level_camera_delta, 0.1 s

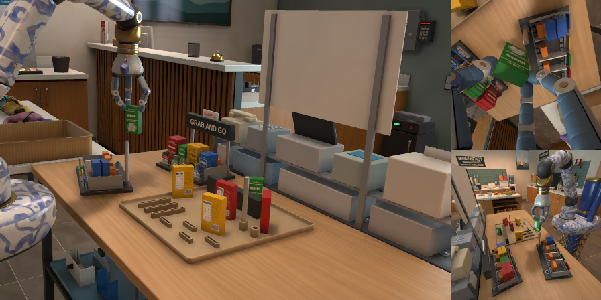R -275 234 1356, -1 100 1, -91 -1 41, 27, tips 0 -47 146, 7 6 148, -7 6 147. Base. Camera 491, 1 25 97, 100 -5 0

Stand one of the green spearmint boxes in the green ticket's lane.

R449507541500540500485t500518497i493490494m507489494 B500500500
